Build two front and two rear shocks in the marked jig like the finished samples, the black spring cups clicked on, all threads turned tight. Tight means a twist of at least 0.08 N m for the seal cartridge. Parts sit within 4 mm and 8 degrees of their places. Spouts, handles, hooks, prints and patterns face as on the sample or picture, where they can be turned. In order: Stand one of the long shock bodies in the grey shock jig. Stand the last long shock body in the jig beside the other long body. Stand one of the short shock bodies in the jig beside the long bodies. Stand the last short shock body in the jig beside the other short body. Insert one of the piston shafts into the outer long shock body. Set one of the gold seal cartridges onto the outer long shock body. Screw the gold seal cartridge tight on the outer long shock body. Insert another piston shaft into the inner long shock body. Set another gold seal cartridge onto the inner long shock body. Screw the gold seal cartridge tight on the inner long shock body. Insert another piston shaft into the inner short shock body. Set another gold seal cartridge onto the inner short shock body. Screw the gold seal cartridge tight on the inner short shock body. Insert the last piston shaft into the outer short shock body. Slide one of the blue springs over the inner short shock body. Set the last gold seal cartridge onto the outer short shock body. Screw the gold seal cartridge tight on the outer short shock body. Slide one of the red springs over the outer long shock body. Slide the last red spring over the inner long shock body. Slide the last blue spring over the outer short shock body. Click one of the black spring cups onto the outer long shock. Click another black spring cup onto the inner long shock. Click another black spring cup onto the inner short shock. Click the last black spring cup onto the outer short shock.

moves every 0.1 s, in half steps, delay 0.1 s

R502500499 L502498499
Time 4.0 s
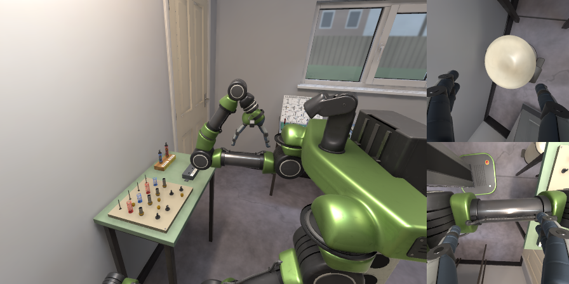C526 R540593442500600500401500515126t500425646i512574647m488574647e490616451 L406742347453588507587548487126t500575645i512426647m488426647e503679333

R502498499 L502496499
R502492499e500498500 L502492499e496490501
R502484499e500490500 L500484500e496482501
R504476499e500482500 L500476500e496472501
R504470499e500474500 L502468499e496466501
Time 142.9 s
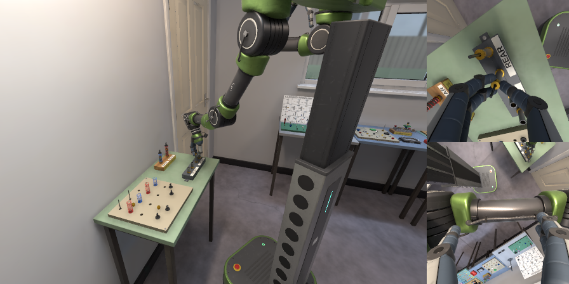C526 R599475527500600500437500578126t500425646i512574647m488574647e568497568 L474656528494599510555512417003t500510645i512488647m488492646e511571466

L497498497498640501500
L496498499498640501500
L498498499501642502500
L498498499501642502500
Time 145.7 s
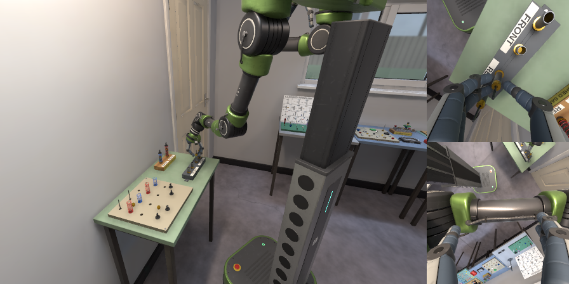C526 R599475527500600500437500578126t500425646i512574647m488574647e568497568 L474656528511599503403512478018t500518646i512482647m488484646e521578456

L503498495498358501500
L505498495500358500500
L505498495500358500500
L505498496499358498500
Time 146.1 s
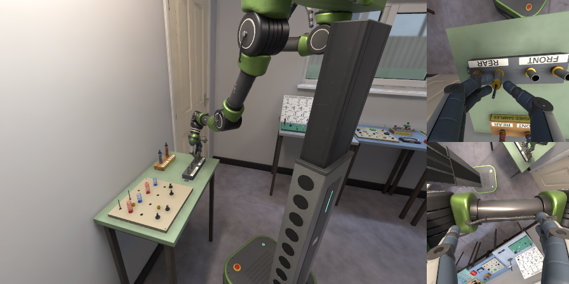C526 R599475527500600500437500578126t500425646i512574647m488574647e568497568 L474656528504599511464512407017t500518646i512483647m488483646e516574464

L503498497499358498500
L504496499499358498500
L504496499499358498500
L504498499499358498500
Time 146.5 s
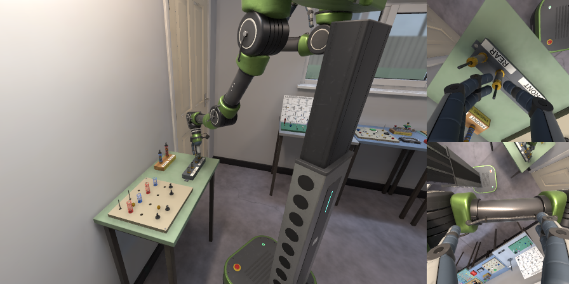C526 R599475527500600500437500578126t500425646i512574647m488574647e568497568 L474656528494599511546512412017t500518646i512483647m488483646e511571467

L504498499499358498500
L502498501500356500500
L502498501502356499500
L502498501502356499500
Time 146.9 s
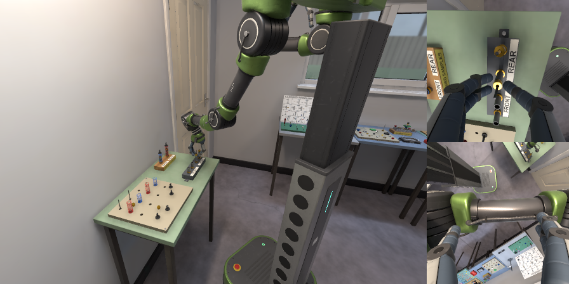C526 R599475527500600500437500578126t500425646i512574647m488574647e568497568 L474656529488599502597512478017t500518646i512483647m488483646e511573462

L501498502501358498500
L501498502501380498500t500495500i500505500m500504501
L502498499502426499500
L501498498502472499500t500495500i500505500m500504500
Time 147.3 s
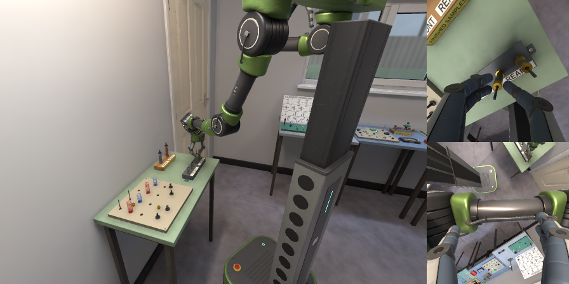C526 R599475527500600500437500578126t500425646i512574647m488574647e568497568 L474656529491599493581511557016t500517646i512484647m488484646e514577455

L501500498500504500500t500495500i500506500m500506500
L501500498500534500500t500495500i500505500m500506500
L503500495501576502500t500499500i500506500m500501500
L502500493501614502500t500496498i500502498m500502498
